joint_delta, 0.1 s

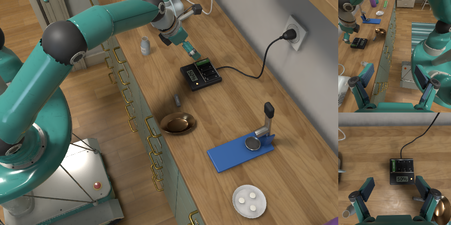R joints -20 41 79 134 -40 43, 689 -66 134, 54 -1 -84, 2 -100 3, 96. L joints 2 -13 117 30 71 81, 357 145 288, 12 -75 -65, -99 -10 -6, 96. Torso joints 529. Camera 327 -723 903, 21 49 -84, 92 -40 0

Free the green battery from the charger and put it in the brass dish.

R498532442543472473500 L500500500500501499500
